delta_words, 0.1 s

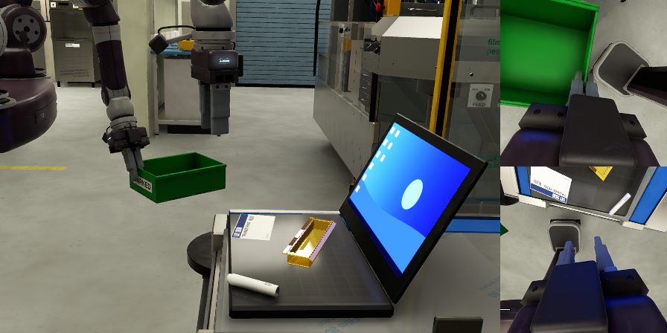R -56 169 837, 1 100 1, 41 0 -91, 40. L -284 396 1265, 30 88 -36, -79 1 -62, 8. Camera 1206, 1 28 96, 100 -2 0

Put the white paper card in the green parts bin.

R right 12 down 31 away 24 tipaway 1 ccw 9 tipright 1 L left 18 up 31 near 39 tipnear 1 cw 7 close 2
